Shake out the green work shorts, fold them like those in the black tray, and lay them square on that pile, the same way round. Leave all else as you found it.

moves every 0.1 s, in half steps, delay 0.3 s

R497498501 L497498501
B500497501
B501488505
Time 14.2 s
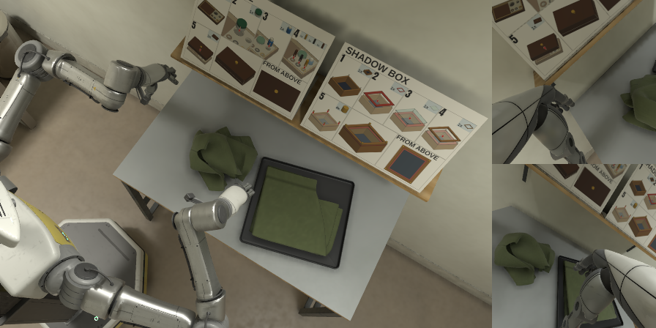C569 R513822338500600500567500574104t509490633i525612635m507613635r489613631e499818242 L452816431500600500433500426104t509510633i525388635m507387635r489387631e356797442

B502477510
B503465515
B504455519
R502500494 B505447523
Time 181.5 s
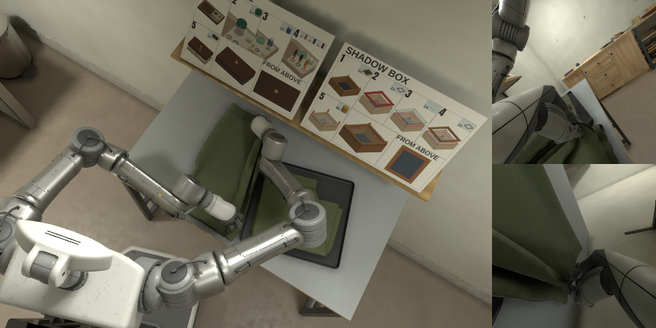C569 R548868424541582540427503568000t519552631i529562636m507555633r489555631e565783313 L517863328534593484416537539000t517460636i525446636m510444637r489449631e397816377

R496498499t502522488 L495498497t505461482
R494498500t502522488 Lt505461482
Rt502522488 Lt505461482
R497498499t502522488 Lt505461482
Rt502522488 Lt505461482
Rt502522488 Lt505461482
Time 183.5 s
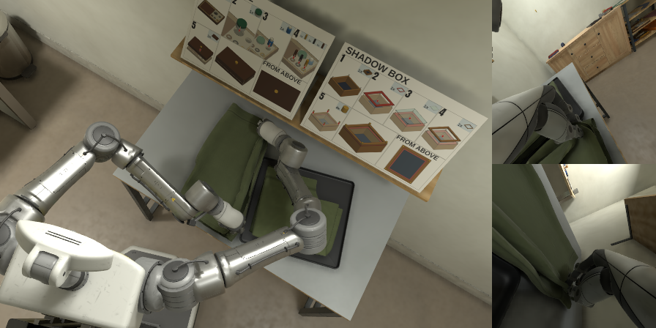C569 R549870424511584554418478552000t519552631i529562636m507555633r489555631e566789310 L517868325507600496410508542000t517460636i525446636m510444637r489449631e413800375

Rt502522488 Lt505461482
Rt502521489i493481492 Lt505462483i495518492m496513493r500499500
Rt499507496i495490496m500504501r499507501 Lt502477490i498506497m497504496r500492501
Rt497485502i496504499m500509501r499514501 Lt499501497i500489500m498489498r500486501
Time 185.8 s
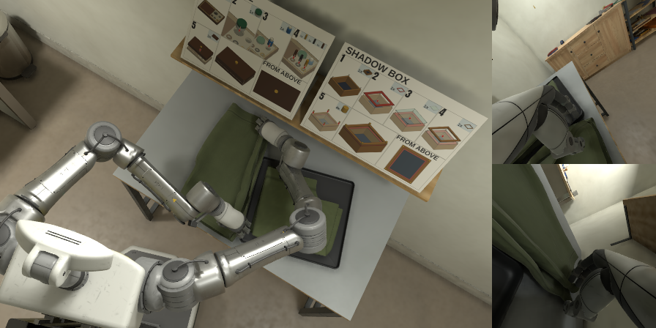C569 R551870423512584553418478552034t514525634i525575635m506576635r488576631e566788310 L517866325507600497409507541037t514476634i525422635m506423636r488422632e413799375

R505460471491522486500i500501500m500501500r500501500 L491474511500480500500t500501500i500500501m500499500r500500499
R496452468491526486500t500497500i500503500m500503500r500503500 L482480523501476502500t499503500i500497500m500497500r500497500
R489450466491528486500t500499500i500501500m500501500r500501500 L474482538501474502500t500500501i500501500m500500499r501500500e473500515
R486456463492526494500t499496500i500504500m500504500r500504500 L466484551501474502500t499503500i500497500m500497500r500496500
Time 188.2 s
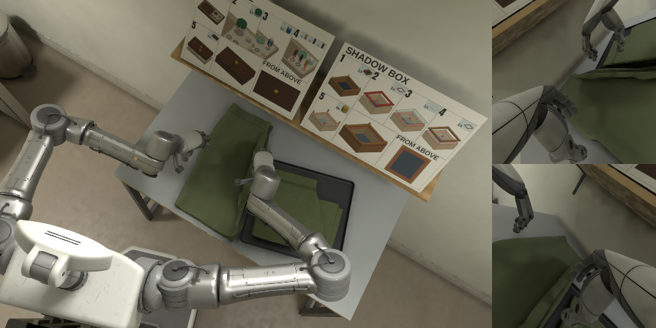C569 R537851376501600502509498600062t512512634i525590635m507590635r489591631e574767277 L482855392500600500423500437064t512489634i525409635m507408635r489408631e373802388

L497498499
hold
L503502497502498499500r500502500
L512510492502494499500t500495500i500503500m500502500r500505500e522502497
L518518490500492500500t500499500i500502500r500502500e529512493
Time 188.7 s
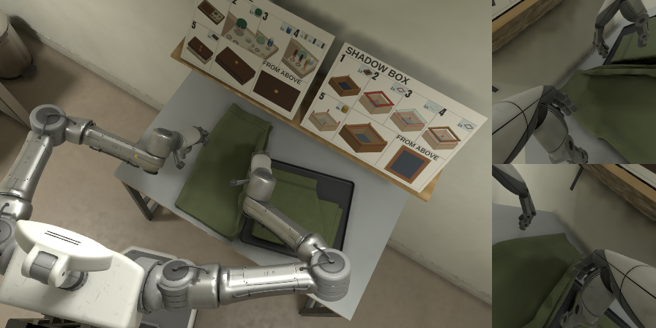C569 R535852374500600500514500599074t511506634i525596635m507596635r489597631e574768277 L480855395500600499426500433074t511494634i525404635m507404635r489403631e372802388

L520524489500490500500t501497500i500505500m500505500r500503500e530520490
L518532490500488500500t501497500i500505500m500505500r500505500
R497496499 L514534491500488500500i500505500m500505500
L510534493500490500500t501496500i500505500m500505500r500505500
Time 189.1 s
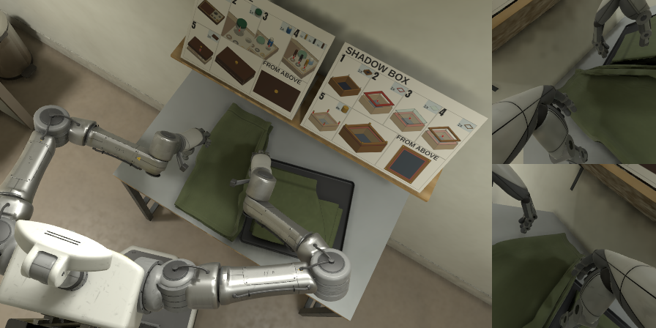C569 R535852374500600500513500599074t511506634i525596635m507596635r489597631e574768278 L483857394500600500428500430070t512492634i525406635m507405635r489407631e375803387

L506536494502492499500t501496500i500504500m500505500r500503500
L503538497t501496500
L501538497t500498500m500501500
L499528496t500493500i500505500m500502500r500505500
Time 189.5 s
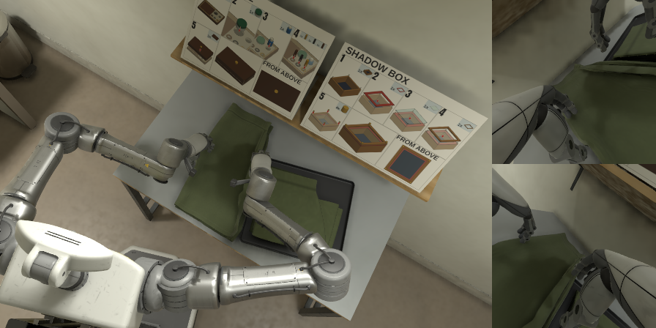C569 R535852374500600500513500599074t511506634i525596635m507596635r489597631e574768278 L487866392499600499435499424060t512488634i525412635m507412635r489412631e381811384

Lt501488498i500508499m500504499r500507500
Lt501489498
Lt500494499m500504499r500506500
Lt499500500i500501500m500503500r500505500
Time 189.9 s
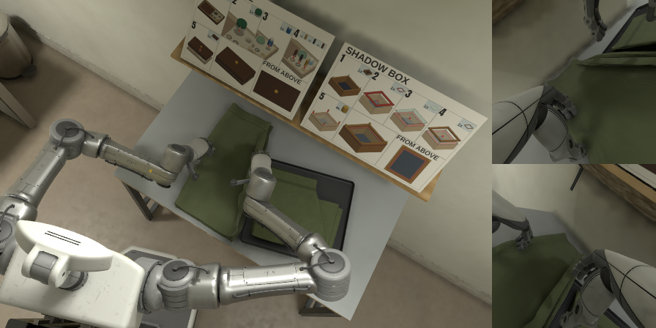C569 R535852374500600500513500599074t511506634i525596635m507596635r489597631e574768278 L487873392500600500436500424054t513485634i525415635m507414635r489414631e382814382

Lt499502501r500505500
L497500499t499502501m500502501
L497502499r500502500
L497502499
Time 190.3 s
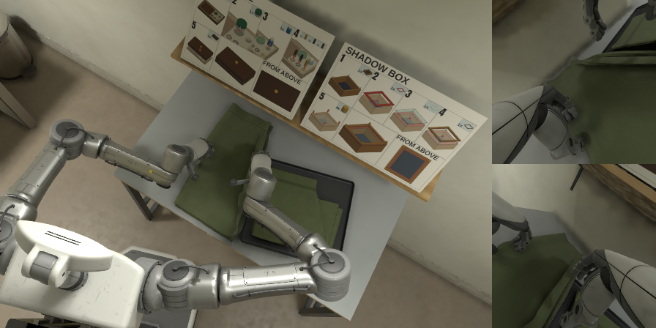C569 R535852374500600500513500599074t511506634i525596635m507596635r489597631e574768278 L487873392500600500436500424039t514476633i525422635m507419634r489423631e382815382

Li500501501m500501500r500502500
hold
Lm500502500
hold
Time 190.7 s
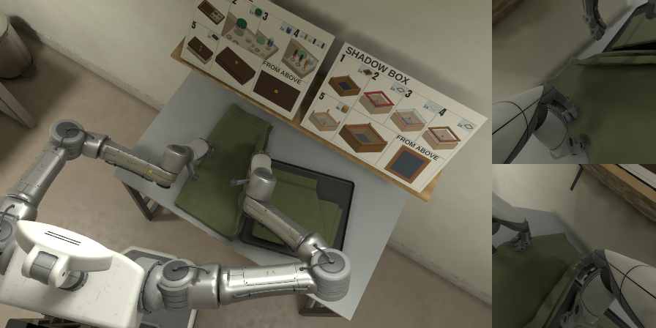C569 R535852374500600500513500599074t511506634i525596635m507596635r489597631e574768278 L487873392500600500436500424040t514478634i525422635m507420635r489427631e382815382

Lt500501500i500499500m499500500r500497500
Lt500503500i500496500m500497500r500492500
Lt499504500i500494500m500496500r500490500
Lm500496500r500492500
Li500495500m500497500
hold
Lm500498500
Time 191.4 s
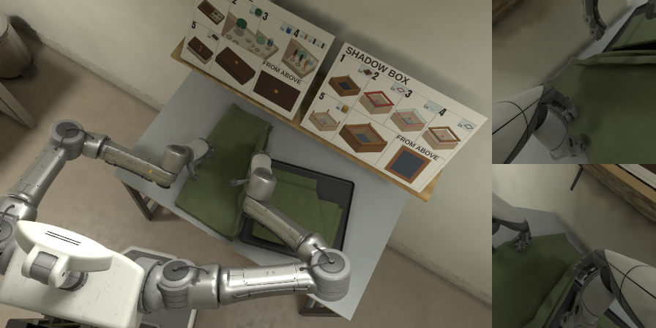C569 R535852374500600500513500599074t511506634i525596635m507596635r489597631e574768278 L487873392500600500436500424044t514480634i525420635m506419635r489420631e382815382

Lt500498500i500501500m500501500r500502500
Lt500495500i500502500m500501500r500505500
Lt501488499i500506500m500503500r500505500
Lt501482497i500509499m500505500r500504500
Lt502479495i499512498m500507499r500503500
Lt501484496i499510498m500507499r500505500
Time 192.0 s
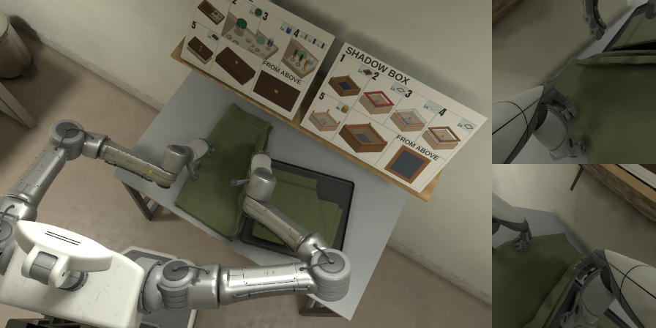C569 R535852374500600500513500599074t511506634i525596635m507596635r489597631e574768278 L487873392500600500436500424046t514480634i525418635m506417635r489418631e382815382

Lt500492498m500506499r500506500
Lt499500501i500502500r500506500
Lt498502501i500501500m500503500r500505500
Lt498502501
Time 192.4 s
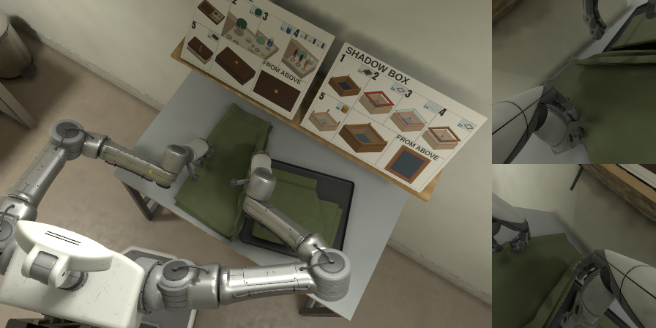C569 R535852374500600500513500599074t511506634i525596635m507596635r489597631e574768278 L487873392500600500436500424015t517459630i524430634m506425634r489424631e382815382

Lt499498500i500503500m500504500r500502500
Lt500493498i500505499m500505499r500502500
Lt500489497i500507499m500506499
Lt501484494i499510497m500507498r500502500
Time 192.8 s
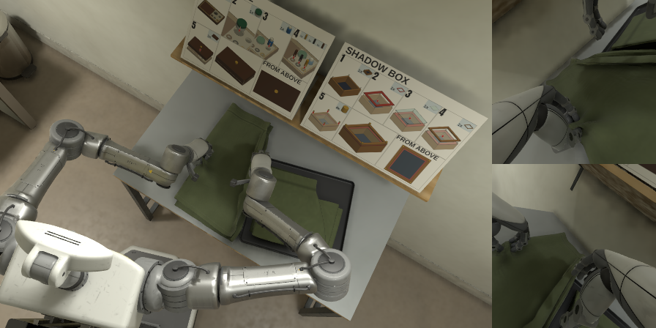C569 R535852374500600500513500599074t511506634i525596635m507596635r489597631e574768278 L487873392500600500436500424016t517461631i524431634m506427634r489430631e382815382

Lt501484493i499510497m500508498r500502500
Lt500485493i499510497m500507498r500503500
Lt500485493i499511496m500507498
Lt501484493i499512496r500503500
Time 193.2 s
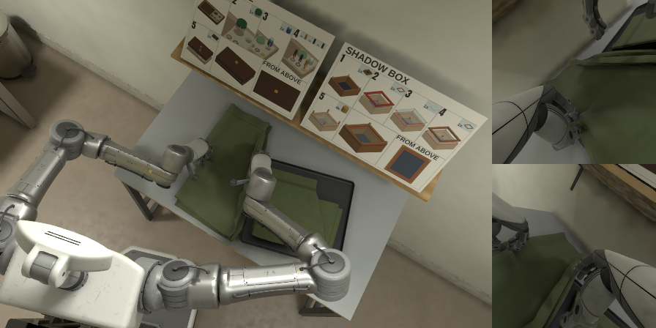C569 R535852374500600500513500599074t511506634i525596635m507596635r489597631e574768278 L487873392500600500436500424003t518453630i524436633m506431634r489432631e382815382

Lt501483492i499513496m500507498
Lt501483492r500502500
Lt501482492i498514495m499508498r500502500
Lt501481492i498514495r500502500
Lt501481491m499508497r500502500
Lt501480491i499516494m500508497r500502500
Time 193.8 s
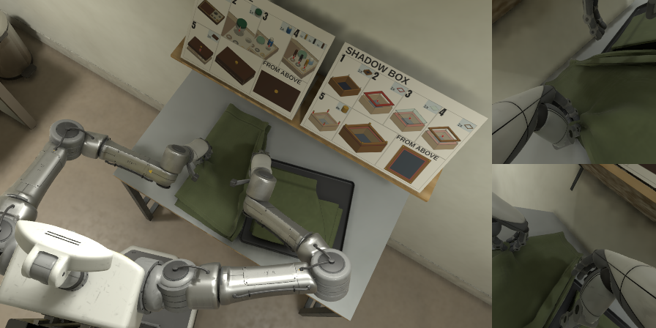C569 R535852374500600500513500599074t511506634i525596635m507596635r489597631e574768278 L487873392500600500436500424000t518452630i524436634m506435634r489437632e382815382

Lt501480491m500509497r500502500
Lt502480491r500502500
Lt502480490
Lt502479490i497517494m500509496r500502500
Lt502479490
Lt502479490m500510496
Lt502478489i497517493r500502499
Lt502478489m499510496
Lt502478489i496518493
Lt502478489
L497500499t502478489
L496492499t502478489r500501500
L494482500t502478489
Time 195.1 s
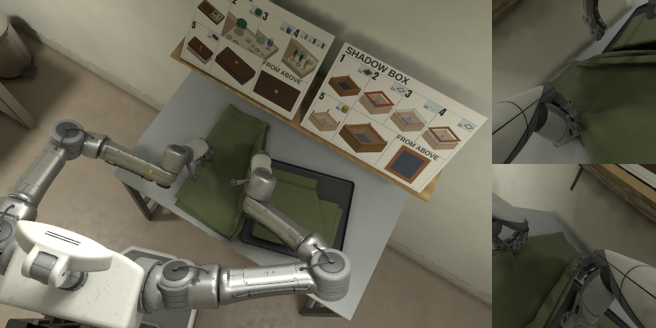C569 R535852374500600500513500599074t511506634i525596635m507596635r489597631e574768278 L487873392500600500436500423000t518452631i525437635m506436635r489441631e382815382

L492476502t502478489m500509496e496482508
L490472503t502478489e497478509
L489472504t502478489
L487474504t502478489
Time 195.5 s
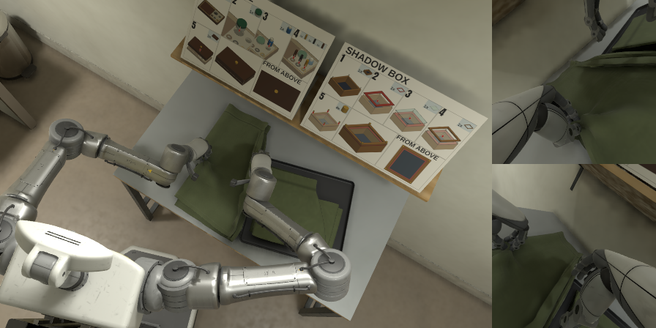C569 R535852374500600500513500599074t511506634i525596635m507596635r489597631e574768278 L487872392500600500436500424000t518452631i524437636m506438635r489442631e381814383

L485476505t502478489i498519492
L483476507t502477489
L482476510t502477489
L478476511t502478489
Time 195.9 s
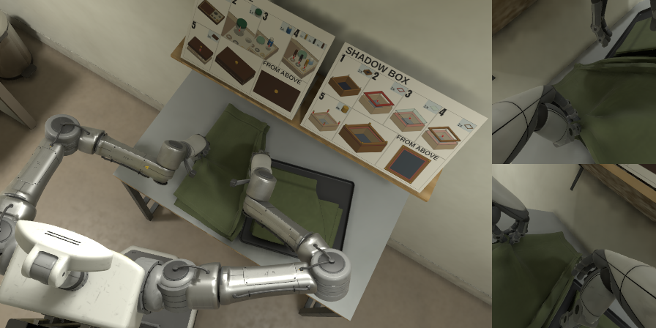C569 R535852374500600500513500599074t511506634i525596635m507596635r489597631e574768278 L485866393500600500436500423000t518452631i524436636m506438635r489442631e379810385

L476478510t502477489r500501500
L474480511t502477489
L475482512t502477489
L473484513t502477489i499520492m500510496
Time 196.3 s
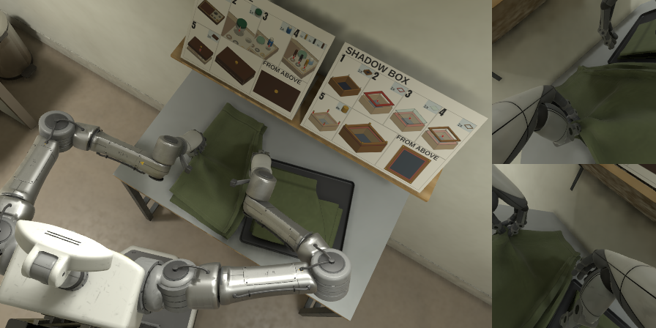C569 R535852374500600500513500599074t511506634i525596635m507596635r489597631e574768278 L481861396500600500436500423000t518451631i523436636m506438635r489442631e374807386

L473486513t502477489
L475488512t502477489e478486505
L475490512t502477488i496520492m499511495r500501500e478486505
L478492509t502476488e482490504
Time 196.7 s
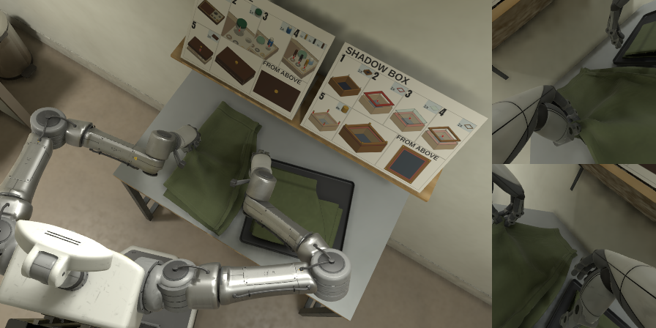C569 R535852374500600500513500599074t511506634i525596635m507596635r489597631e574768277 L476858398500600500436500424000t518451632i524436636m507437635r489443631e370805387

L485494505t502476488
Lt502476488
Lt502476487m499510495r500501500
Lt502476487
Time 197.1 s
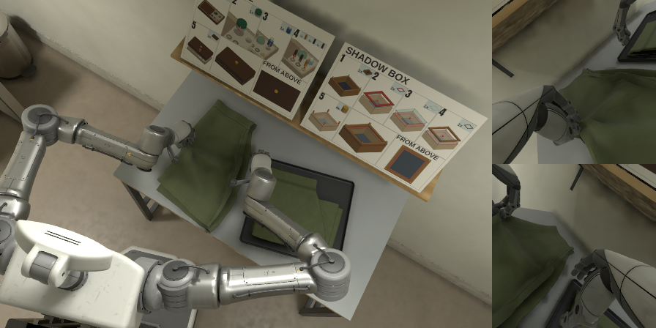C569 R535852374500600500513500599074t511506634i525596635m507596635r489597631e574768277 L472857401500600500436500423000t518451632i524437636m507438636r489444631e365803388

Lt502476487
Lt502476488i498520492
Lt502476488
R492498496500494500500 Lt502476488
R486498494500484500500m500499500 Lt502475488
R480500492502476499500 Lt503475488
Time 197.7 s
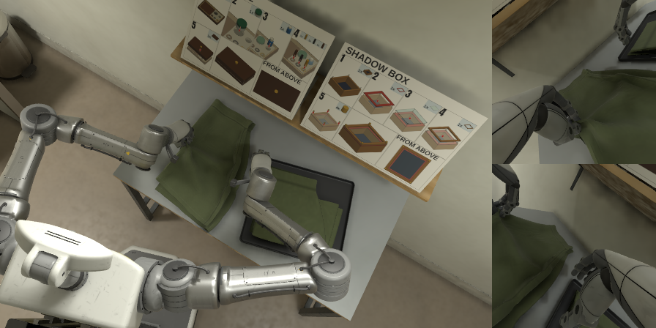C569 R535852374500600500513500599074t511506634i525596635m507596635r489597631e574767277 L471856401500600500436500424000t518451632i525438636m506439635r489445631e365803388

R479500492502474499500 Lt503475487
R479502492502472499500t500502500i500498500 Lt503475487i496520491m500510495
R479502492504470499500t500499500i500499500r500499500 Lt503475487
R478506490504468499500t500501500 Lt503475487
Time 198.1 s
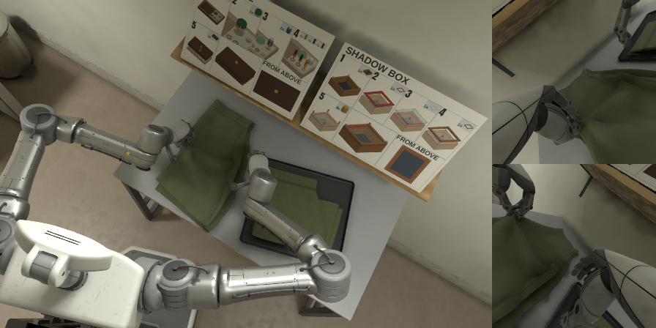C569 R532852373500600501501499600074t511506634i525596635m507596635r489597631e574767277 L471856401500600500436500424000t518451632i526438636m506439635r489445631e365803388

R478508490502468499500t500505500i500497500m500498500 Lt503475487
R479508492502466499500t500501500i500499500m500499500 Lt503475487
R479510492504466499500t500503500i500498500m500498500r500499500e498492513 Lt503475487
R479512492504466499500t500499500i500501500m500499500 Lt503475487
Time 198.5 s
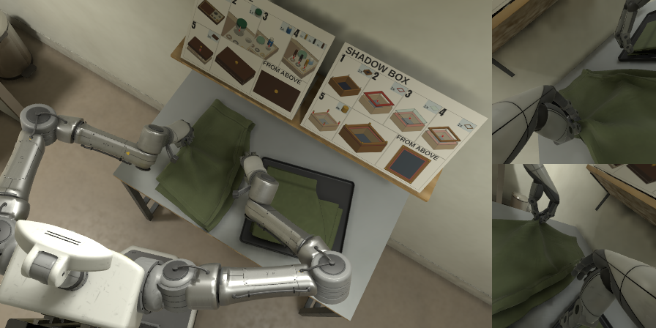C569 R528854372501600503478497597073t511506634i525595635m507596635r489596631e574767276 L471856401500600500436500424000t518451632i525438636m506439635r489445631e365803388

R481514493501464497500 Lt503475487
R483516493501464497500 Lt503475487
R483516493502466499500r500499500 Lt503475487
R483518493502466499500 Lt503475487
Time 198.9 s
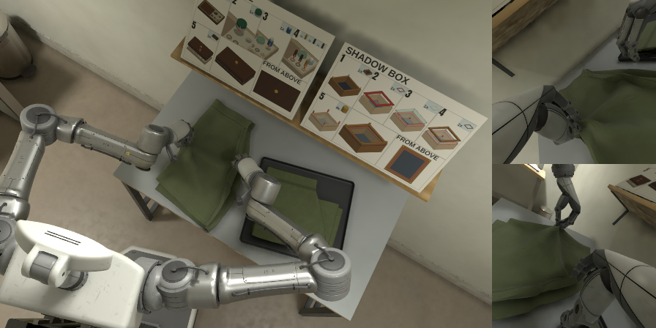C569 R524856371501600506453495588069t512509634i525593635m507594635r489595631e574765278 L471856401500600500436500424000t518451632i525438636m506439635r489445631e365803388

R486518494501466497500i500499500 Lt503475487
R488520495501468497500t500502500i500498500m500499500 Lt503475487
R489522497502470499500t500499500i500499500 L497498499t503475487
R491526497501476497500t500502500i500499500e477464571 Lt503475487
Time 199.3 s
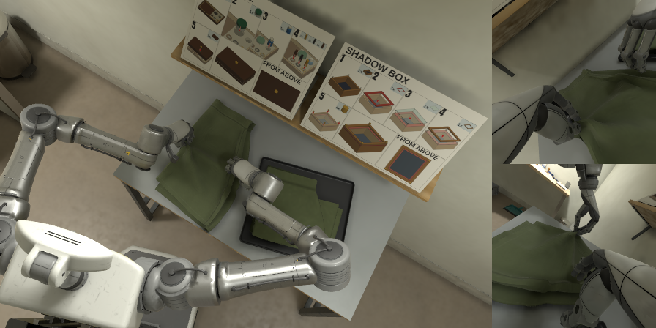C569 R521861369500600507432495573070t512508634i525594635m507594635r489594631e573762283 L471856401500600500436500424000t518451632i525438636m506439635r489445631e365803388

R495532497501484496500t500500499i500501500e491504539 Lt503475487
R492540494499486498500e502536520 Lt503475487
R494540494500488500500t500499500e504544513 Lt503475487
R492526496500492500500e503532510 Lt503475487
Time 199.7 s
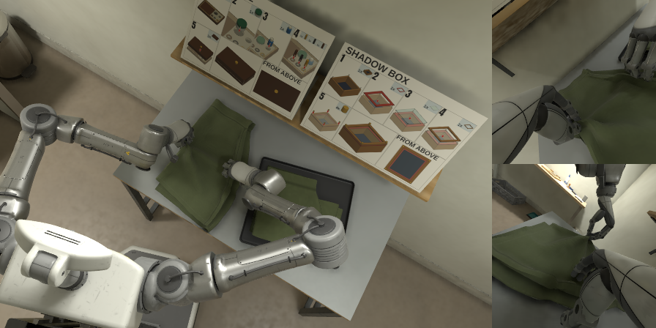C569 R520866369500600509419494558068t512509634i525593635m507593635r489594631e569754296 L471856401500600500436500424000t518451632i525438636m506439635r489445631e365803388

Re501516508 Lt503475487
Lt503475487
Lt503475487
Lt503475487
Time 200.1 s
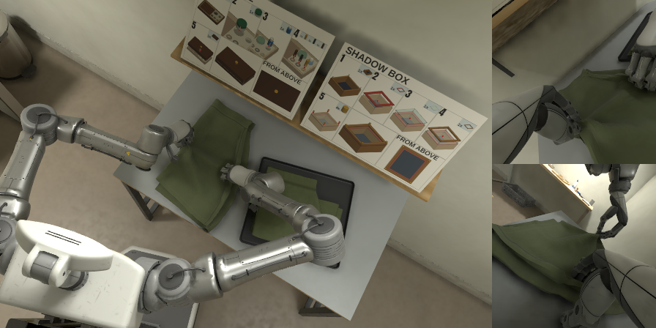C569 R519873369499600509415494552069t512508634i525593635m507593635r489594631e569761298 L471856401500600500436500424000t518451632i525438636m506439635r489445631e365803388

Lt503475487
R497498497 Lt503475487
R494502496 Lt503475487
R494502494t500503500i500497500m500498500r500497500 Lt503475487
R496500495t500505500m500499500r500494500 L499498498t503475487
Rt500501500i500499500r500499500 L503498495t503475487
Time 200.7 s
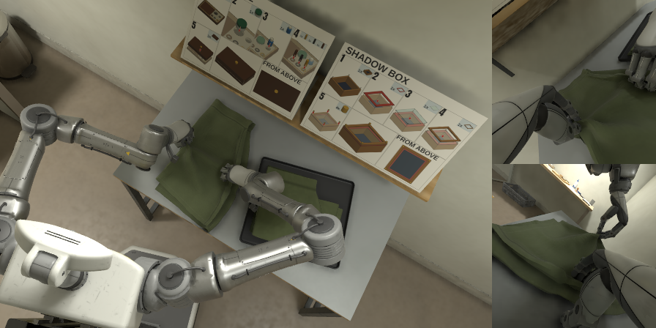C569 R519873369499600509415495552069t512508634i525593635m507593635r489594631e569761299 L471856401500600500436500424000t518451632i525438636m506439635r489445631e365803388

R501500496t500502500i500497500m500497500r500498500 L506498494t503475487
R502498493t501504500i500495500m500495500r500496500 L506498494t503475487
R502498493m500495500 L508498493t503475487
R501498496t501504500i500495500m500495500r500495500 L508496491t503475487
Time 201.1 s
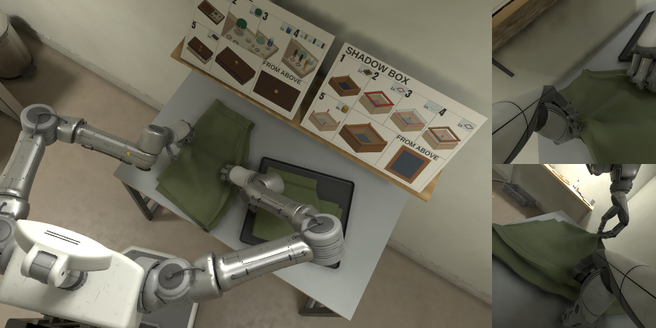C569 R519874368499600509415494552064t512511634i525592635m507592635r489591631e570761298 L472856401500600500436500424000t518451632i525438636m506439635r489445631e366803388

R501500496t500501500i500499500m500499500r500496500 L508496491t503475487
R501498496t500510499i500494499m500497499r500495500 L506498494t503475487
R501498496t500500499i500499500m500499500r500499500 Lt503475487
Rt500502500i500496500m500495500r500498500 L501498496t503475487
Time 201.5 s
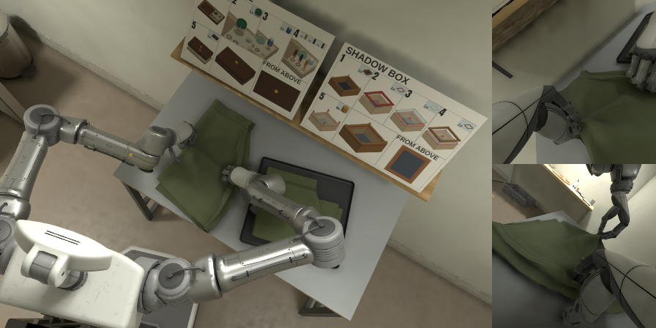C569 R520874368499600509415494552056t513515634i525587635m507587635r489586631e570762297 L474856400500600500436500424000t518451632i525438636m506439635r489445631e368803388

Rt500504500i500497500m500499500r500497500 Lt503475487
Rt501517498i499490499m500496499 Lt503475487
Rt500501500i500498500m500498500r500499500 Lt503475487
Rt500498500i500497500m500496500r500499500 Lt503475487
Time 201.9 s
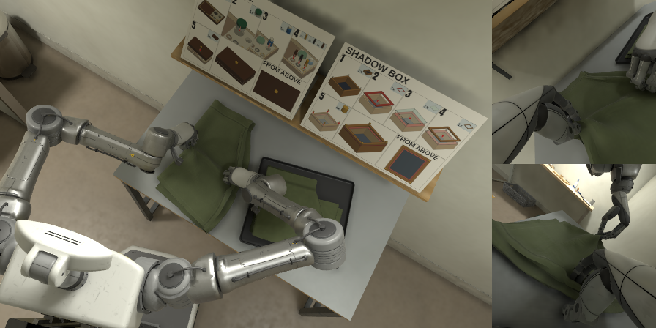C569 R521874367499600509415494552050t513518633i525585635m506585635r489583631e570762296 L475856399500600500436500423000t518451632i525438636m506439635r489445631e369803388

Rt499500500i500498500m500499500r500496500 Lt503475487
Rt500498500i500500501r500499500 Lt503475487
R496498499t500501501i500497501m500497501r500498500 Lt503475487
Rt500503500i500497500m500499500r500497500 Lt503475487
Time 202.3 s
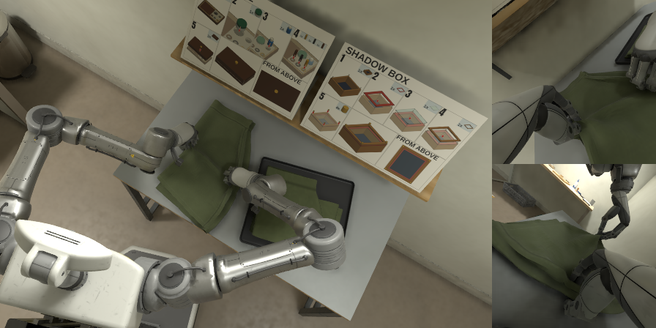C569 R521874367499600509415494552040t514524633i525580635m506581635r489580631e570762296 L475856399500600500436500424000t518451632i525438636m506439635r489445631e369803388

Rt501516497i500491498m500495499 Lt503475487
Rt500500501i500498499m500498500r500499500 Lt503475487
Rt500501500i500496499m500499500r500499500 Lt503475487
Rt500506499i500493499m500497500r500496500 Lt503475487
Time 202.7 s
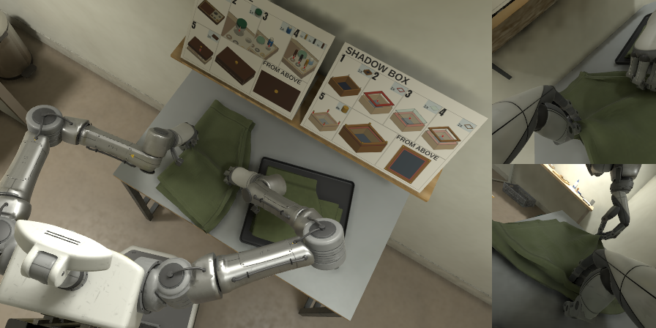C569 R521874367499600509415494552038t514525634i525578636m506579635r489577631e570762296 L475856399500600500436500424000t518451632i525438636m506439635r489445631e369803388

R496498499t501519494i499487497m500494498r500495500 Lt503475487
R494498500t502527490i498483495m500491497 Lt503475487
R492498501t502522492i499486496m500492498r500496500 Lt503475487
R492498501t500514495i499490498m500494499r500496500 Lt503475487
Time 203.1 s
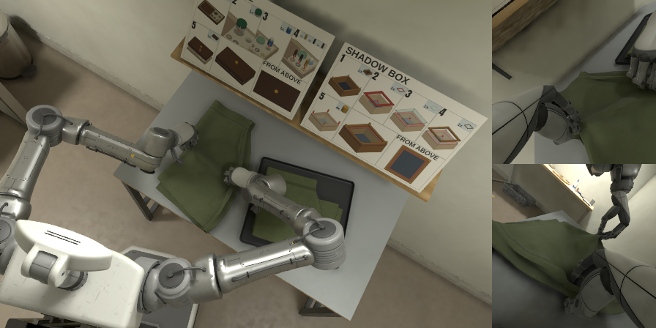C569 R521874367499600509415494552028t515531633i525574635m506576635r489575631e570762296 L475856399500600500436500424000t518451632i525438636m506439635r489445631e369803388

R492498501t500512495i499489497m500495499 Lt503475487
R492498501t500513494i499487496m500494499r500496500 Lt503475487
R492498501t500514494i499487496m500493499r500496500 Lt503475487
R490498501t500515493i499486496 Lt503475487
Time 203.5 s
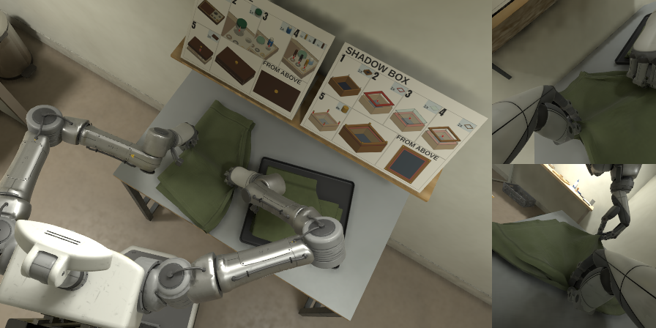C569 R520874368499600509415494553002t519548629i524565633m506569633r489569631e570762297 L475856399500600500436500424000t518451632i525438636m506439635r489445631e369803388

R488498502t501516492i498486495m500493498r500497500 Lt503475487
R488498502t501518492i498485495r500497500 Lt503475487
R488498502t501518492m499493498e494498519 Lt503475487
R489498504t501519492i498485494r500498500 Lt503475487
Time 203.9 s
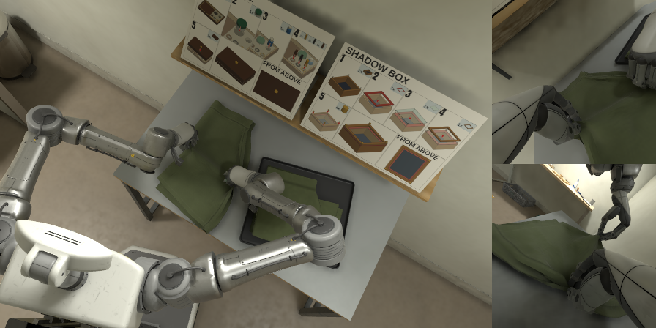C569 R519874368499600509415494552000t518548630i525563634m507565634r489564631e570761298 L475856399500600500436500424000t518451632i525438636m506439635r489445631e369803388

R486498502t501520491i498484494m500493498r500498500 Lt503475487
Rt501520491 Lt503475487
Rt502520490i498483493m500492497r500498500 Lt503475487
R496498499t502521490 Lt503475487
